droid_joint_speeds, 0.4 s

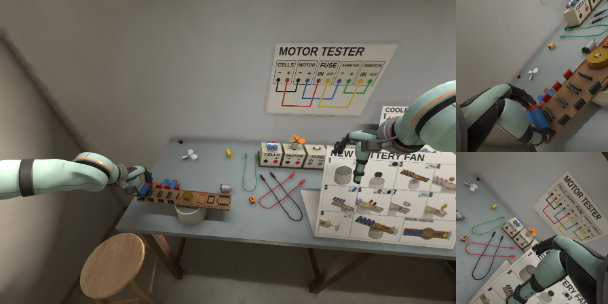R joints 61 77 -26 127 109 -113 95, 451 -254 1117, 0 0 -100, 100 1 0, 81, tips 13 -10 103, 18 89 104, 3 90 105. L joints 86 93 -97 124 64 -50 82, 467 321 952, 1 0 -100, -100 6 -1, 47, tips 12 -7 104, 18 -66 105, 4 -67 105. Torso joints 258. Base. Camera 140 7 1395, 77 7 -64, 8 -100 -1

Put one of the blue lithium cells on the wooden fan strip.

[0.00, 0.00, 0.00, 0.00, 0.00, 0.00, 0.00, 0.00, 0.000, 0.000, 0.000, 0.000, 0.000, 0.000, 0.000, 0.000, 0.000, 0.04, 0.03, 0.01, 0.01, 0.07, -0.02, -0.04, 0.21, 0.001, 0.019, 0.000, 0.000, -0.024, 0.000, 0.000, -0.024, 0.000, 0.000, 0.000, 0.000, 0.000]
